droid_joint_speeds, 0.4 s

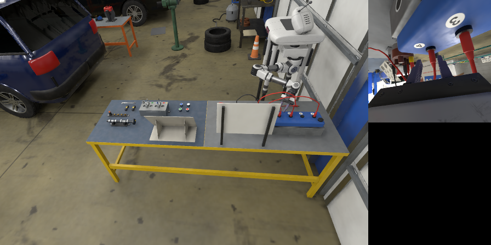R joints 76 97 -91 135 -138 92 -82, 716 -155 191, 63 -48 -62, 61 80 0, 38. Torso joints 639. Base. Camera 2075 -694 1356, -70 -16 -69, -13 99 -10

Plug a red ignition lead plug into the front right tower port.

[0.20, 0.11, 0.03, 0.16, 0.26, 0.28, 0.44, 0.65, 0.002, 0.000, 0.000, 0.000]
